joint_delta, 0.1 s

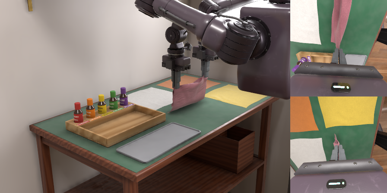R joints 120 44 -122 111 -73 16 -115, 457 -209 131, 0 0 -100, -100 4 0, 2. L joints 113 8 -112 93 -70 21 82, 462 -7 129, 0 1 -100, -100 4 0, 2. Torso joints 685. Base. Camera -446 1172 598, 64 -70 -33, -74 -67 -3

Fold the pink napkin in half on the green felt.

R503505502511497499505498 L502504504511498498507498 B500500500
